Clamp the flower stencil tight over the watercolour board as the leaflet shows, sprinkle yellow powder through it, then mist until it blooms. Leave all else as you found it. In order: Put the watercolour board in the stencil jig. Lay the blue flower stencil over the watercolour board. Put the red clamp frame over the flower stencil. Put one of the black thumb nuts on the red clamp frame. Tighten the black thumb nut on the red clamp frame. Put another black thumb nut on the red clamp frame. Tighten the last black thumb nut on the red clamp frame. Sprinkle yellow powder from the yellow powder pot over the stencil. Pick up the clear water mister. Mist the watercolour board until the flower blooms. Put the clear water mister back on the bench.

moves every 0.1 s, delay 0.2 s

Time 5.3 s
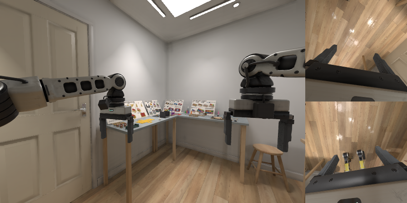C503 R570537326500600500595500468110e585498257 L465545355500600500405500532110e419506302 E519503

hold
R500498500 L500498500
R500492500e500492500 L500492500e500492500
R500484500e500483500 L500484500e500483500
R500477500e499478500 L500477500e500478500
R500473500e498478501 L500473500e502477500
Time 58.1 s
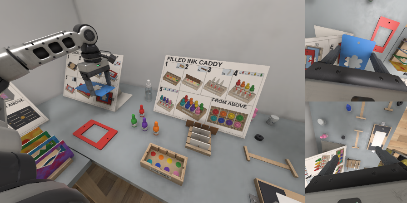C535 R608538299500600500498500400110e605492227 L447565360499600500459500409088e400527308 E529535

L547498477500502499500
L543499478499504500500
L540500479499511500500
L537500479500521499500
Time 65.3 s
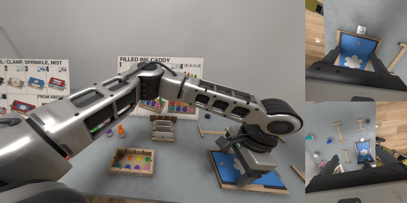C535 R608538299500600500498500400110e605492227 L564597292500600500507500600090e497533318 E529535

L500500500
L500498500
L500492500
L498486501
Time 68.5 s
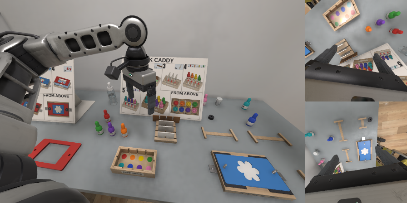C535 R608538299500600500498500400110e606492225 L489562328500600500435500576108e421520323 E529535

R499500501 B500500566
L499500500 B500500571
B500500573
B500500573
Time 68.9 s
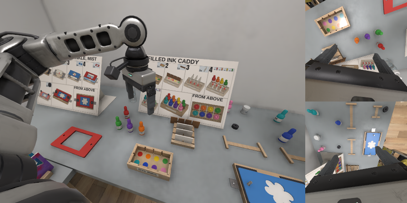C536 R607538299500600500498500400110e605492225 L489562328500600500435500576108e422520323 E529535

B500500570
B500500565
B500500556
B500500546
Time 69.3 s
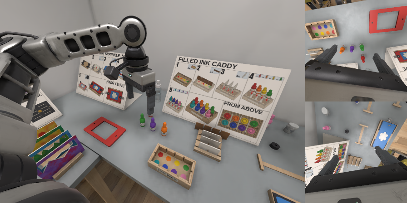C536 R607538299500600500498500400110e605492228 L489562328500600500435500576108e419520321 E529535

B500500533
L501500500 B500500520
R501500499
L501500500
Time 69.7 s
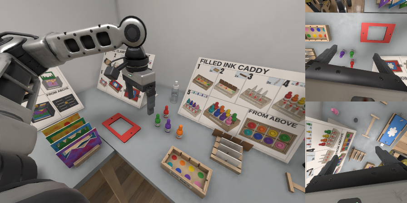C536 R607538299500600500498500400110e605492228 L489562328500600500435500576108e419520321 E529535

R501500499 L501500500
hold
hold
L496505502500494500500
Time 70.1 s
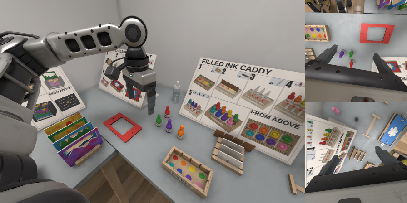C535 R608538299500600500498500400110e605492227 L490562328500600500435500576108e419520321 E529535

L490511504500487500500
L485518507500477500500
L482521509500468500500
L481522509500462500500
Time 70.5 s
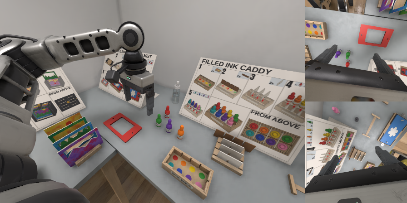C535 R608538299500600500498500400110e605492227 L486566330500600500421500562108e415523320 E529535

L481522509500458500500
L481521509500457500500
L481521508500457500500e484508489
L482521508501457500500e485507489
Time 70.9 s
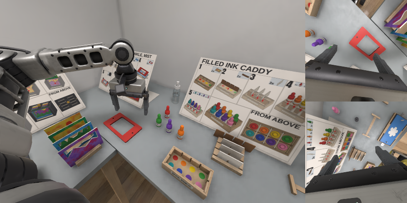C535 R608538299500600500498500400110e605492227 L477576334500600499400500505108e408528316 E529535

L482521509501457500500e488506490
L481523509500459500500
L482523509500463500500
L485520507500473500500
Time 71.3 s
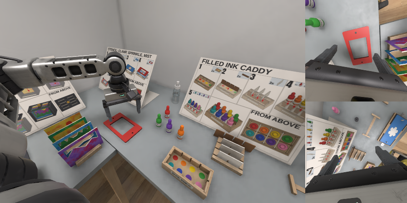C535 R608538299500600500498500400110e605492227 L469585338500600500417500444108e402531311 E529535

L490515504500483500500
L495508502500492500500
hold
hold
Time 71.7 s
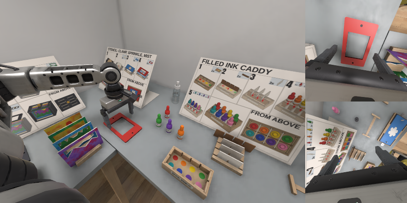C535 R608538299500600500498500400110e605492227 L465592340500600500437500423108e400534309 E529535

hold
hold
L500505500
L500511500
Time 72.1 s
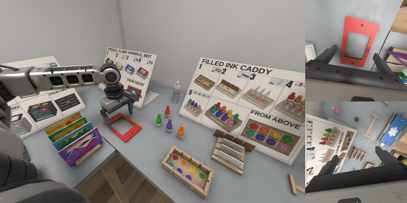C535 R608538299500600500498500400110e605492227 L465592340500600500436500423108e400534309 E529535

L500516500501499500500
L499518499
L499516499
L500511500
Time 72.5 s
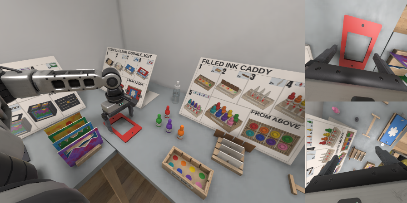C536 R608538299500600500498500400110e605492227 L465598340500600501437500422108e400535309 E529535

L501506500
L500502500
hold
hold
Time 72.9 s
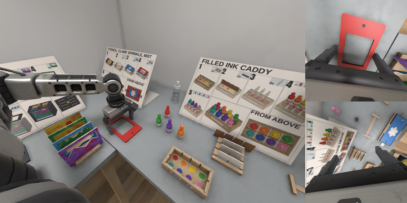C535 R608538299500600500498500400110e605492227 L465601340500600501437500422108e400535309 E529535

L500500500500500500460
L500500500500500500460
L500500500500500500490
L500500500500500500490
L500499500500500500490
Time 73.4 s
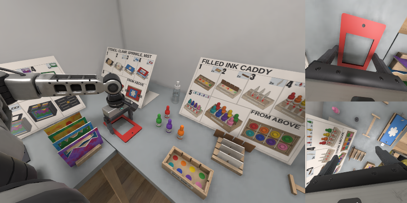C535 R608538299500600500498500400110e605492227 L465601340500600501437500422099e400535309 E529535

L501492500500501500500
L503483499500503500500
L510475496500509500500
L520470493500516500500
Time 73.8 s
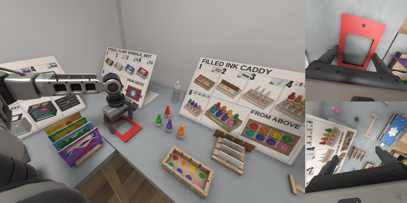C536 R608538299500600500498500400110e605492227 L465599339500600500436500423099e400535309 E529535

L532468490500523500500e522485518
L541469487500530501500
L546472485500535501500
L547477484499538500500
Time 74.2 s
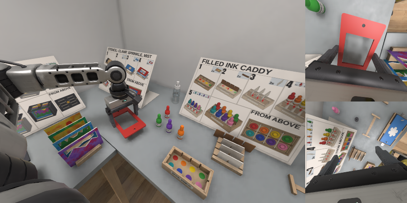C536 R608538299500600500498500400110e606492227 L475586336500600501417500444099e408529316 E529535

L549480484499541499500
L550483483500543499500
L551486483500544500500e549485515
L551488483500544500500
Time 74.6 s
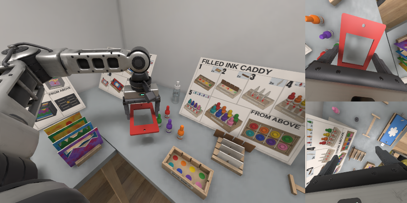C536 R608538299500600500498500400110e605492227 L496576329500600500400500500099e427524326 E529535

L552491483500543499500
L552495482500542499500
L553497482500540500500
L553500483500538500500
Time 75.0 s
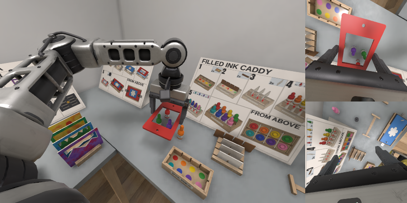C535 R608538299500600500498500400110e605492227 L519572321500600500421500561099e450520330 E529535

L551504483500533499500e551501493
L547507484500528499500e546501490
L537510488500520499500
L525511492500512499500
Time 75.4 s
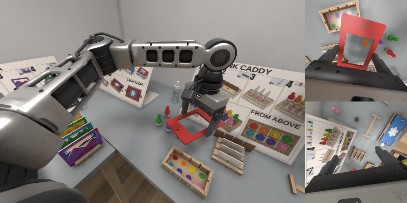C536 R608538299500600500498500400110e605492227 L541572314500600500464500593099e473521327 E529535

L512507497500506499500
hold
hold
hold
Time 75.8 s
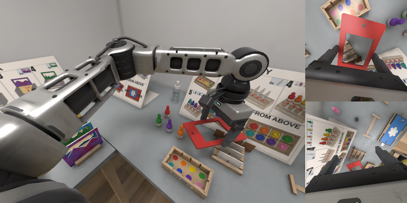C536 R608538299500600500498500400110e605492227 L551576311501600499480501598099e480523325 E529535

L500500500 B500500497
B500500490
B500500480
B500500468
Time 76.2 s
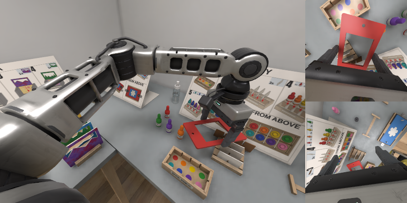C536 R608538299500600500498500400110e606492227 L551576311501600499480501598099e480523325 E529535

R501500499 L501500500 B500500458
B500500449
B500500441
R500500499 L500500499 B500500434
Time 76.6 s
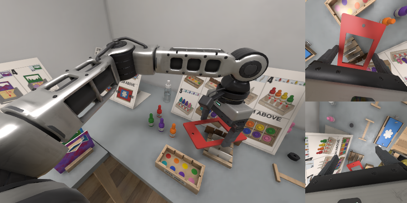C536 R608538299500600500498500400110e606492225 L551576311501600499480501598099e482523325 E529535

B500500429
B500500425
B500500423
B500500421
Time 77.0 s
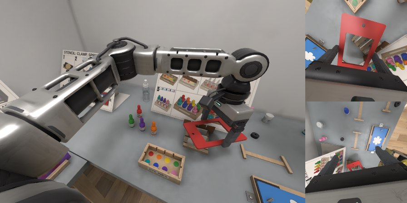C536 R608538299500600500498500400110e606492224 L551576310501600499480501598099e483523326 E529535

B500500422
L501499500 B500500424
B500500428
B500500432
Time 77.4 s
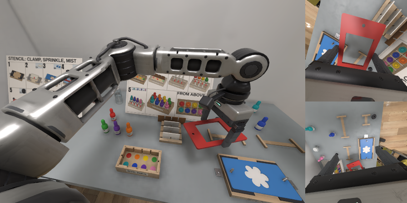C536 R608538299500600500498500400110e606492224 L551576311500600499480501598099e483523326 E529535

L499500500 B500500439
B500500447
B500500456
B500500465
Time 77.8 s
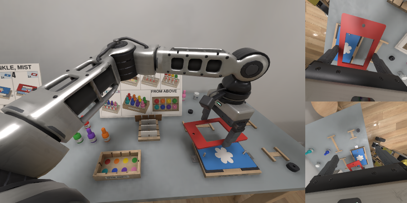C535 R608538299500600500498500400110e606492225 L551576311501600500480501598099e482523325 E529535

R500500501 B500500476
L499500501 B500500487
R499500501
hold
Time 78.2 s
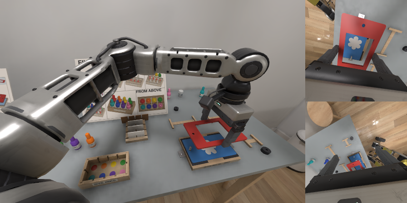C535 R608538299500600500498500400110e605492227 L551576311501600500480501598099e480523325 E529535

hold
R500500500
hold
hold
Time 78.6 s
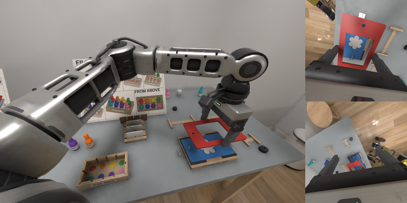C536 R608538299500600500498500400110e606492227 L551576311501600499480501598099e480523325 E529535

L500507500
L501515499
L502524499
L502528498500501500500
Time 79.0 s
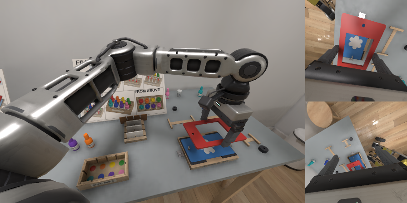C535 R608538299500600500498500400110e605492227 L551578311501600499480501598099e480525326 E529535

L501525499
L500518500
L500509500
hold
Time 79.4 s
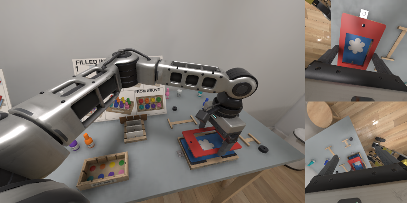C536 R608538299500600500498500400110e605492227 L552589310500600499481501598099e481530326 E529535

hold
L500500500
L499502500
L499505500
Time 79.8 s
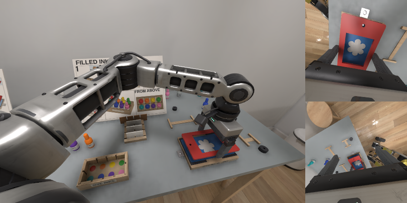C535 R608538299500600500498500400110e605492227 L552590310501600499481501598099e481531326 E529535

L499506500
L500505500
L500505500
L500506500
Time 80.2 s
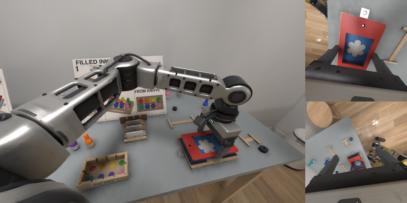C536 R608538299500600500498500400110e605492227 L551592310501600499481501598099e481532326 E529535

L500506500
L500505500
L500505500
L500505500
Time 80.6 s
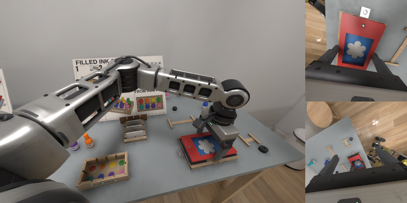C536 R608538299500600500498500400110e605492227 L551595310501600499481501598099e481533326 E529535

L500503500
L500501500
hold
hold
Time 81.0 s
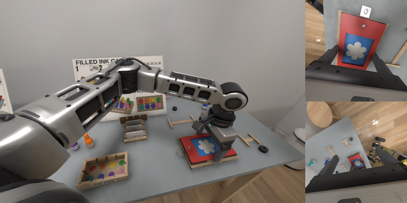C535 R608538299500600500498500400110e605492227 L551596310501600500480501598099e481534326 E529535

L500501500500499500511
hold
L500501500500500500500
hold
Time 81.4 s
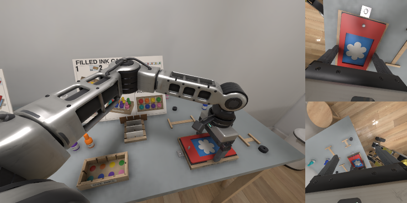C535 R608538299500600500498500400110e606492227 L551597310500600500480501598110e481534326 E529535

L500497500e499494500
L500490500
L499484503500496500500
L497481509500489500500
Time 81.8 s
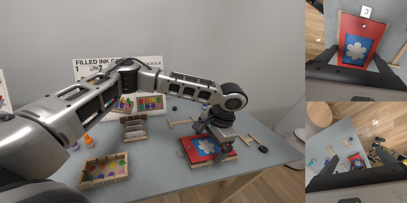C536 R608538299500600500498500400110e605492227 L551596310501600500480500598110e481532326 E529535

L494480518500480500460
L491479528500469500460
L489480535500460501460
L489483537500455500465e486490503
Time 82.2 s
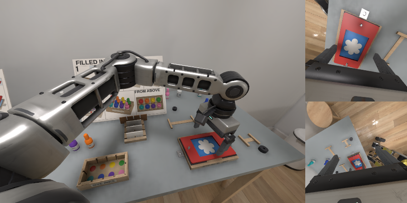C535 R608538299500600500498500400110e606492227 L549588316501600500459501591093e477528327 E529535

L488487536500453500500e487490502
L488490535500453500500e489493502
L489492534500453500500e491494501
L489495535500452500500
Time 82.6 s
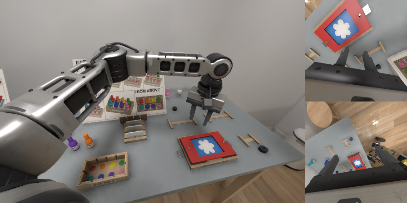C535 R608538299500600500498500400110e606492227 L544580332500600500411500545042e471524328 E529535

L489498534500452500500
L489501534500452501500
L488504535500453501500
L488509536501453500500e501503501
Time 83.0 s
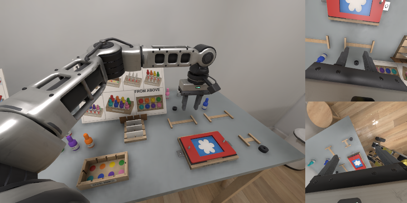C536 R608538299500600500498500400110e605492227 L539578347500600500403500474042e469524329 E529535

L488514537501454500500e502505500
L489520535501457500500e506509500
L491524530501464500500
L494522520501474500500
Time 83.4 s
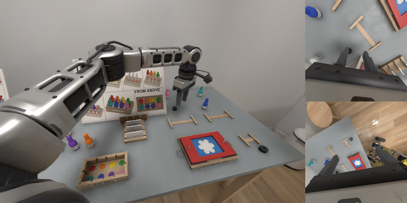C535 R608538299500600500498500400110e606492227 L534583362500600500443500418042e471527329 E529535

L496517511501485500500
L498508505500494500500
hold
hold
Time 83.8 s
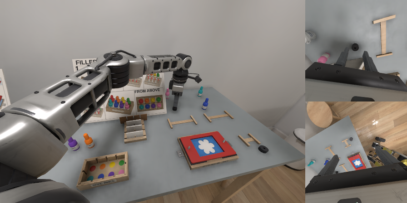C536 R608538299500600500498500400110e605492227 L531592370500600500474500403042e473531329 E529535

hold
L500500500
L500503500
L501507500
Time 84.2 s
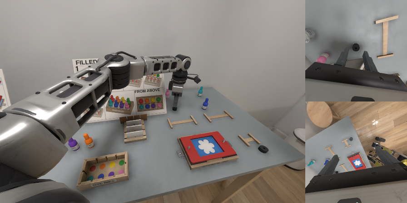C536 R608538299500600500498500400110e605492227 L532592370500600500474500403042e473531329 E529535

L501512500
L501517500501500500500
L500518500
L500514500
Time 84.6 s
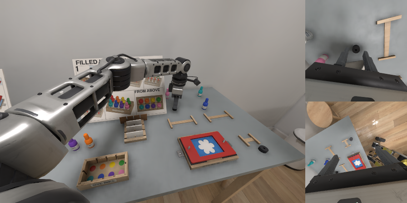C535 R608538299500600500498500400110e605492227 L532598370500600501474500404042e473534329 E529535

L500509500
L500504500
hold
hold
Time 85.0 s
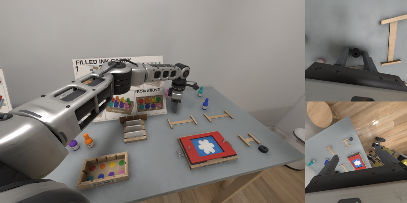C536 R608538299500600500498500400110e605492227 L532601370500600501474501403042e473536329 E529535

L500500500500500500460
L500500500500500500460
L500500500500500500462
hold
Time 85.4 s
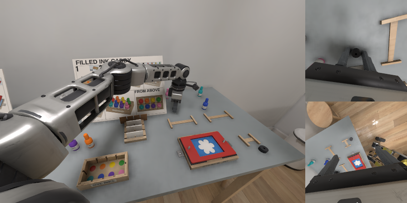C535 R608538299500600500498500400110e605492227 L532601370500600501474501403025e473536329 E529535

L500496500
L500490499
L500484493500501500500
L500482482500503500500
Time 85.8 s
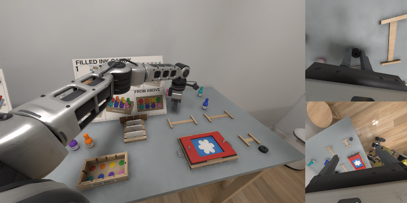C536 R608538299500600500498500400110e605492227 L532598370500600501474501404025e473535329 E529535

L501480469499505500500e480482502
L501478458499508500500
L501478451499510500500
L501479449499512500500
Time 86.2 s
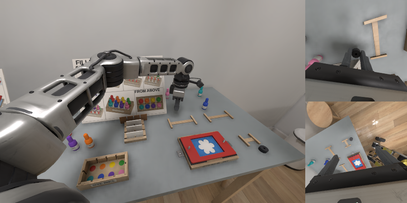C535 R608538299500600500498500400110e605492227 L532589355500600501464501407025e466528330 E529535

L501480448499513500500
L502482446499513500500e496485498
L502487445500513501500e501485497
L502492444500512501500
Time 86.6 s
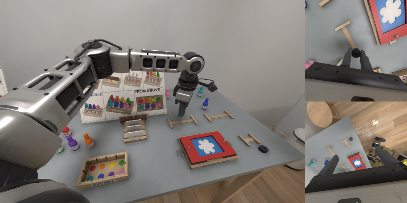C536 R608538299500600500498500400110e605492227 L533582335501600501449501414025e461522330 E529535

L502501446499511500500
L502512451499510500500
L501521462499508500500
L501523479
